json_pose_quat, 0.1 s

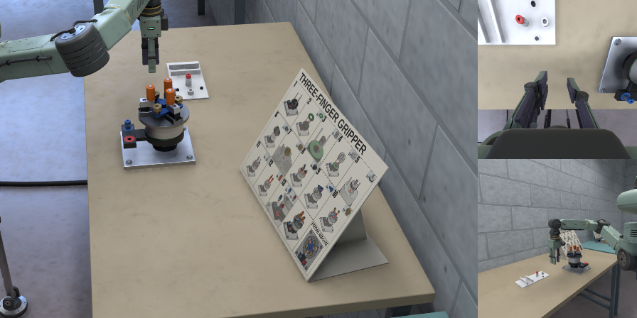R 615 207 132, -1 -1 -100, 25 -97 0, 36. Base. Camera 983 -1629 1139, -5 81 -58, 100 8 3
{"arm": {"position": [0.615, 0.207, 0.132], "rotation": [0.002, 0.992, 0.128, -0.004], "gripper": 0.036}, "base": [0.000, 0.000, 0.000]}

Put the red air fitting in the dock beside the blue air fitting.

{"arm": {"position": [0.649, 0.251, 0.117], "rotation": [-0.001, 0.992, 0.128, 0.000]}}
